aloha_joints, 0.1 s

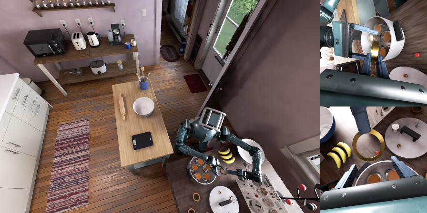R joints 118 14 -88 84 121 -63 -7, 443 117 230, 11 61 -79, 98 -18 0, 90. L joints 120 51 -94 77 -29 91 29, 458 189 276, -12 -76 -64, 12 63 -77, 14. Torso joints 207. Base. Camera 744 -439 1565, -55 -6 -83, -18 98 4
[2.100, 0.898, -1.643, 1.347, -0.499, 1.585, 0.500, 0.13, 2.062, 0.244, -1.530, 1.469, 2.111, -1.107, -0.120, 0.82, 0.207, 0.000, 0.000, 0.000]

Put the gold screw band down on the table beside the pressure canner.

[2.066, 0.894, -1.639, 1.398, -0.488, 1.532, 0.503, 0.07, 2.061, 0.244, -1.530, 1.469, 2.111, -1.107, -0.120, 0.82, 0.207, 0.000, 0.000, 0.000]
